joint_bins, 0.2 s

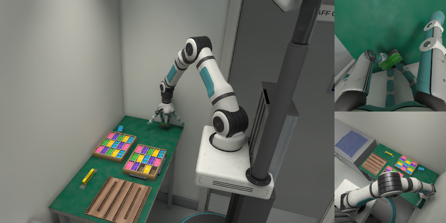R joints 49 44 100 0 36 26, 417 -411 36, 0 0 -100, 25 -97 0, 28, tips 0 -21 147, 108 -34 134, 12 17 147, -13 19 146, -109 -36 132. Torso joints 684. Base. Camera 144 918 917, 17 -84 -51, -97 -22 4

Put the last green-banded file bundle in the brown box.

127 117 132 128 135 127 39 128 128 128 128 128 128 128 127 128 128 128 128 127 128 126 128 128 128 128
